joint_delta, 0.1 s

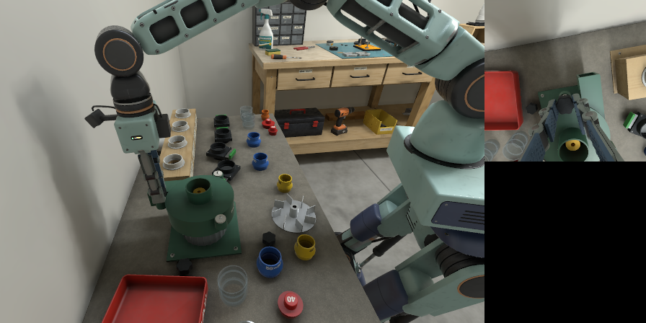R joints 4 57 41 66 -36 69 -168, 630 181 146, -1 0 -100, 40 -92 0, 28. Torso joints 376. Base. Camera 356 551 505, 18 -80 -57, -98 -21 -2

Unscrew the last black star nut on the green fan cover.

R502498501505500493501512 B500500500
